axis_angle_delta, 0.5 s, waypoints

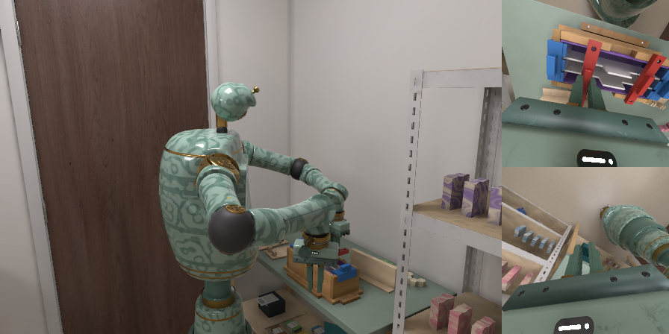R 299 -342 229, 0 0 -100, -97 24 1, 13. L 427 38 155, 0 0 -100, -50 87 0, 11. Base. Camera 155 -1224 747, -2 98 -21, 100 2 -2

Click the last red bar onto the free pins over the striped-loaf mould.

right position: 0.0 0.1 0.0
left position: 0.1 0.0 -0.5; rotation: 0.20 0.32 -0.93 0.3; gripper: 0.0
base: 0.0 0.0 0.0
